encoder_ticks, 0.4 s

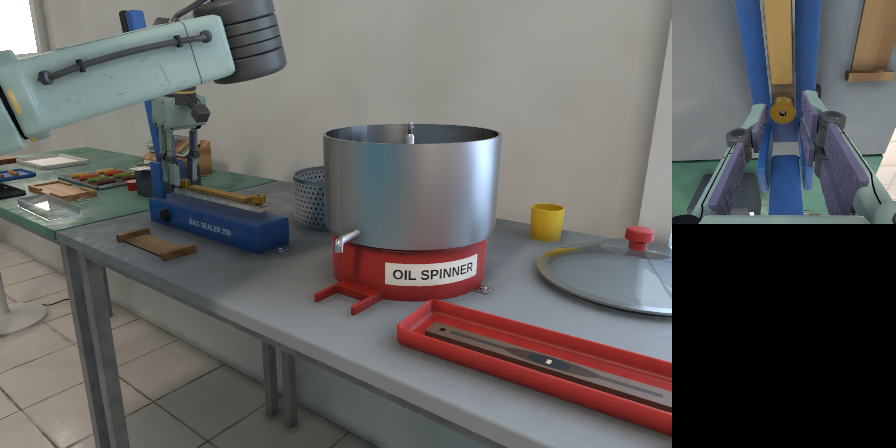R joints 22 104 -87 95 105 -85 -13, 697 268 864, 1 11 -99, -100 5 0, 31. Torso joints 583. Base. Camera 146 -601 1048, 73 63 -29, 65 -76 -2
2295,3228,1060,3130,3247,1076,1898,31,583,0,0,2048

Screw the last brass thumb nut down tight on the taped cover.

2271,3190,1086,3080,3249,1011,1487,0,582,0,0,2048
